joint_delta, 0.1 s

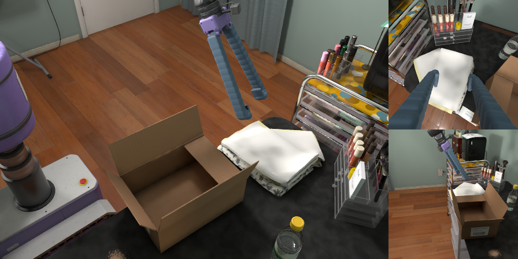R joints 44 46 89 -40 22 64, 664 -739 242, 17 -50 -85, -96 -29 -2, 90. Torso joints 205. Camera -23 -1268 949, 46 55 -70, 77 -64 1

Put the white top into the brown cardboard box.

R505548470453484531500
